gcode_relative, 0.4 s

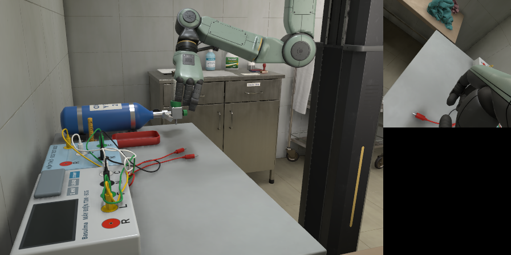R 401 41 154, 10 -11 -99, 5 99 -11, 10, tips 22 36 129, 23 77 131, 8 52 89, -14 48 79. Base. Camera 543 999 385, -15 -95 -29, -99 15 0

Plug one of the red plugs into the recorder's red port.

G91 G1 X1.9 Y-0.3 Z-46.3 A3.0 B16.0 C0.5 S10.0
